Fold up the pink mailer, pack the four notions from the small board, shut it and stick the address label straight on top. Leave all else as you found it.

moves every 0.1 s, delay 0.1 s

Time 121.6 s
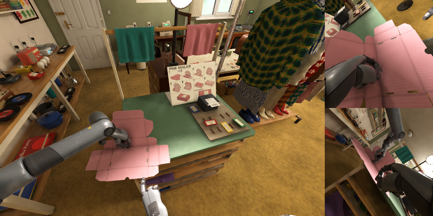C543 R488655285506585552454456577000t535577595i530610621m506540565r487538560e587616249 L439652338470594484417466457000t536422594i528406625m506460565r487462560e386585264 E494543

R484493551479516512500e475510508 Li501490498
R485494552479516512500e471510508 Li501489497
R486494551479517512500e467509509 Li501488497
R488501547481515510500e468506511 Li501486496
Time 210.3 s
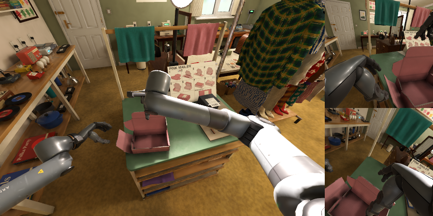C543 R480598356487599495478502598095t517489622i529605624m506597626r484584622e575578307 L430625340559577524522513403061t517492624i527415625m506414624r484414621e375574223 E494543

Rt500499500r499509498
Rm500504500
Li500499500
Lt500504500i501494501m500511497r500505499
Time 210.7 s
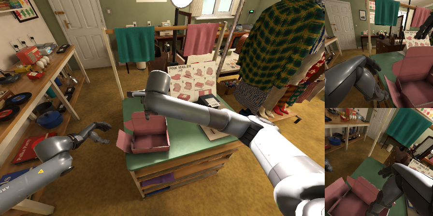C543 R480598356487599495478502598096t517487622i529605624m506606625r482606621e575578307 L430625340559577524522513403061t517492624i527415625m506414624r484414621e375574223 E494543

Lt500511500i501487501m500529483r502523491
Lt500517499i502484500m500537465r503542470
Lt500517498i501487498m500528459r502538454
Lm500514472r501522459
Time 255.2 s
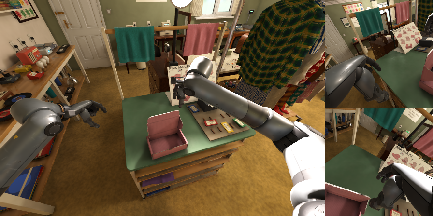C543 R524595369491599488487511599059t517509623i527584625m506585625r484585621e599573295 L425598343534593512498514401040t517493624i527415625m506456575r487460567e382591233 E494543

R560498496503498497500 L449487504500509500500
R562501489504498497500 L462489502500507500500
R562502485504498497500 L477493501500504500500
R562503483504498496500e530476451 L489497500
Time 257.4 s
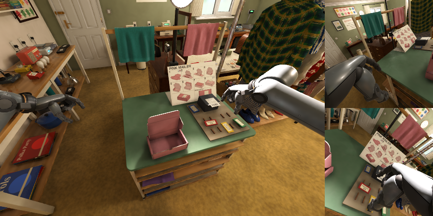C543 R583595360501600500482501598063t517497624i528598626m506556606r486558609e625558254 L403592345536593507484514402040t517493624i527415625m506456575r487460567e379584235 E494543

hold
Rm500499494r500499493 L500500500
Rm500500495r500500496
hold
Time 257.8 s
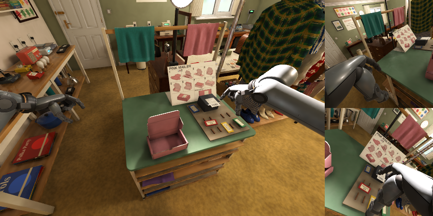C543 R583595360501600500482501598070t517487622i529605624m506544579r487540570e625558254 L403592345536593507484514402040t517493624i527415625m506456575r487460567e379584235 E494543

hold
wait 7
B500500499
B500500496
B500500490
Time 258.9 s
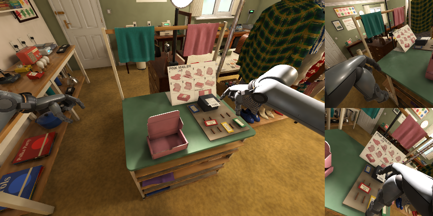C543 R583595360501600500482501598071t517487622i529605624m506544575r487540567e625558254 L403592345536593507484514402040t517493624i527415625m506456575r487460567e379584235 E494543

B500500482
B500500475
B500500469
L501500501 B500500463
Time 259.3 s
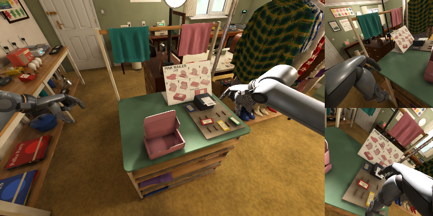C543 R583595360501600500482501598071t517487622i529605624m506544575r487540567e626558254 L403592345536593507484514402040t517493624i527415625m506456575r487460567e379585235 E494543

R501500499 L501500501 B500500458
B500500452
B500500447
L501499500500501501500 B500500443
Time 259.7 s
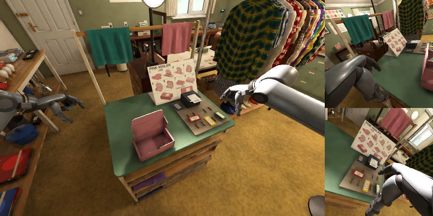C543 R583595359501600500482501598071t517487622i529605624m506544575r487540567e626558254 L403592345536593507484514402040t517493624i527415625m506456575r487460567e379584235 E494543

R501500500 B500500438
L501500500500500500500 B500500433
B500500429
B500500425
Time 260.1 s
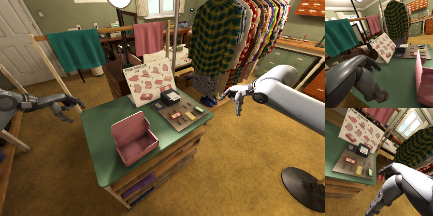C543 R583595359501600500482501598071t517487622i529605624m506544575r487540567e626558254 L403592345536593507483513402040t517493624i527415625m506456575r487460567e379584235 E494543

R501500499 B500500423
B500500420
B500500417
B500500415
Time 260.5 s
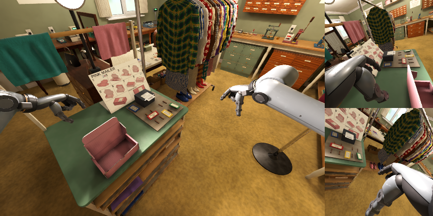C543 R583595359501600500482501598071t517487622i529605624m506544575r487540567e626558254 L403592345536593507483513402040t517493624i527415625m506456575r487460567e379584235 E494543

B500500414
B500500414
B500500413
B500500413
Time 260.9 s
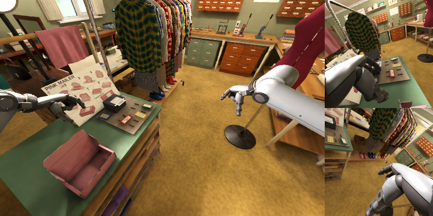C543 R583595359501600500482501598071t517487622i529605624m506544575r487540567e626558254 L403592345536593507483513402040t517493624i527415625m506456575r487460567e379584235 E494543

B500500415
B500500416
B500500418
B500500420
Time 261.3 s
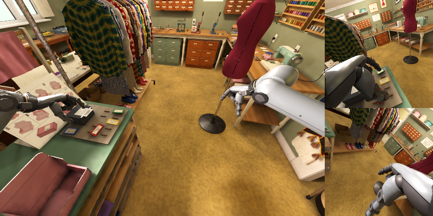C543 R583595359501600500482501598071t517487622i529605624m506544575r487540567e626558254 L403592345536593507483513402040t517493624i527415625m506456575r487460567e379584235 E494543

B500500423
B500500426
B500500430
B500500434
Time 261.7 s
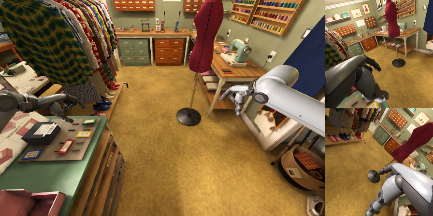C543 R583595359501600500482501598071t517487622i529605624m506544575r487540567e626558254 L403592345536593507483513402040t517493624i527415625m506456575r487460567e379584235 E494543

B500500439
R499499500 B500500444
B500500449
L499500499 B500500455
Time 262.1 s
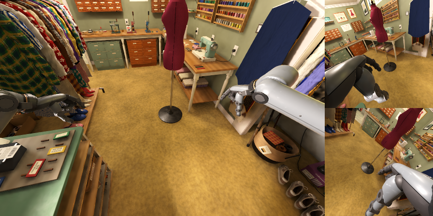C543 R583595359501600500482500598071t517487622i529605624m506544575r487540567e625558254 L403592345536593507483513402040t517493624i527415625m506456575r487460567e379584235 E494543

B500500461
R499500500 B500500467
L499500500 B500500472
B500500478
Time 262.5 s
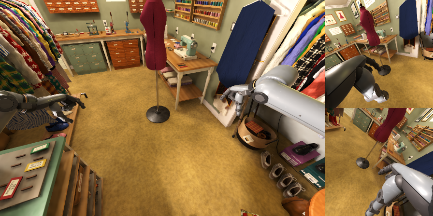C543 R583595359501600500482501598071t517487622i529605624m506544575r487540567e625558254 L403592345536593507483513402040t517493624i527415625m506456575r487460567e379584235 E494543

B500500485
R499499501 L499500499 B500500492
B502500497
R499500500 B511500500
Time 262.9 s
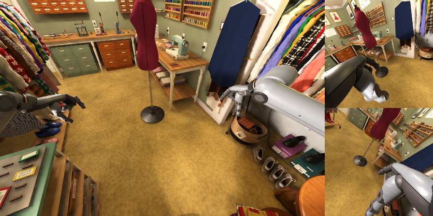C543 R583595360501600500482500598071t517487622i529605624m506544575r487540567e625558254 L403592345536593507483513402040t517493624i527415625m506456575r487460567e379584235 E494543

B525500501
B539500501
B549500500
B556500500
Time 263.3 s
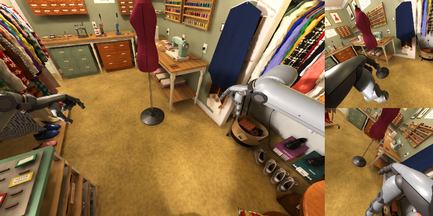C543 R583594360501600500482500598071t517487622i529605624m506544575r487540567e625558256 L403592345536593507483514402040t517493624i527415625m506456575r487460567e379585236 E494543

B559500500
B558500500
B553500499
B544500499
